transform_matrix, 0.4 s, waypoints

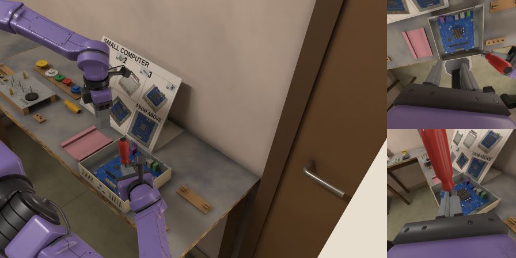R 419 -116 151, 39 85 -34, 91 -41 2, 4. L 441 8 261, 3 -1 -100, -38 -93 -1, 44. Base. Camera -56 -701 974, 60 45 -66, 65 -75 8
right matrix: 0.126 0.912 0.390 0.419 0.320 -0.410 0.854 -0.116 0.939 0.018 -0.344 0.151; gripper: 0.004
left matrix: 0.926 -0.377 0.032 0.441 -0.377 -0.926 -0.005 0.008 0.031 -0.007 -0.999 0.261; gripper: 0.044
base: 0.000 0.000 0.000

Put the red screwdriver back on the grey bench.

right matrix: 0.115 0.930 0.348 0.490 0.702 -0.324 0.634 -0.158 0.703 0.171 -0.691 0.156; gripper: 0.000
left matrix: 0.945 -0.208 0.253 0.467 -0.209 -0.978 -0.024 0.111 0.253 -0.030 -0.967 0.225
